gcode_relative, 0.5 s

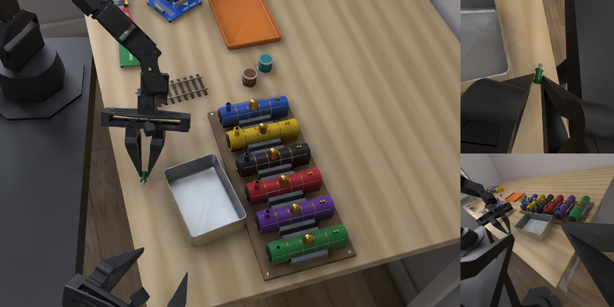R 334 -54 167, 49 79 -36, 83 -55 -6, 66. L 302 185 36, -9 -64 -76, -99 14 0, 10. Camera 373 -317 836, 9 55 -83, 100 -9 5

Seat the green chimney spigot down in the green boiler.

T2 G91 G1 X13.0 Y-8.7 Z28.3 A-0.9 B-6.8 C-7.8 S5.6
